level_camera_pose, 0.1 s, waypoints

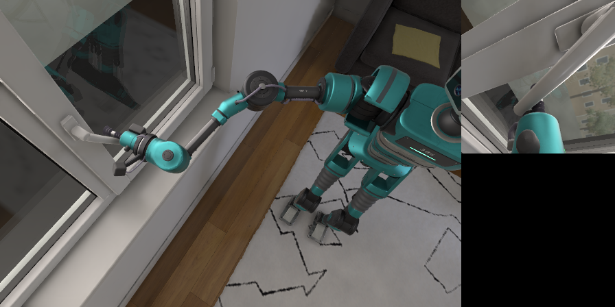R -269 590 345, -92 1 38, 5 -99 15, 40. Camera 1725, 6 89 44, 100 -7 0
R433647336408501538505401515040

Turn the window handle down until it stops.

R431651331407500535505401511040
